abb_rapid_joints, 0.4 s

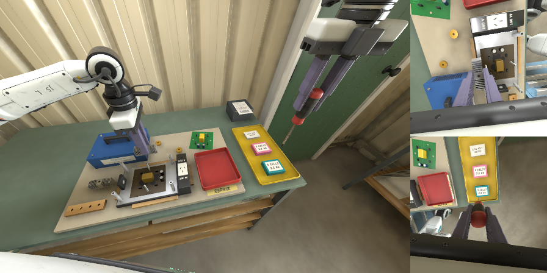R joints 118 35 -93 82 -69 107 -136, 485 -202 309, 0 0 -100, 8 -100 0, 29. L joints 87 56 -77 111 -87 101 -15, 422 255 142, 0 0 -100, -94 -34 0, 22. Torso joints 376. Base. Head 8 45. Camera 150 11 498, 70 10 -71, 14 -99 0
T_ROB_R: MoveAbsJ [118.3,35.4,-92.8,81.7,-68.8,106.6,-135.8], vmax, fine, tool0;
T_ROB_R: g_MoveTo 28.6;
T_ROB_L: MoveAbsJ [87.2,56.0,-77.0,111.4,-87.3,100.5,-14.8], vmax, fine, tool0;
T_ROB_L: g_MoveTo 21.7;
Set_torso [376.3];
Set_base [0.0,0.0,0.0];
Set_head [7.9,45.1];

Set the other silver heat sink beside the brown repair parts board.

T_ROB_R: MoveAbsJ [118.4,35.4,-92.8,81.7,-68.7,106.7,-135.7], vmax, fine, tool0;
T_ROB_R: g_MoveTo 0.0;
T_ROB_L: MoveAbsJ [86.4,47.7,-78.2,95.6,-91.6,99.3,-22.7], vmax, fine, tool0;
T_ROB_L: g_MoveTo 0.0;
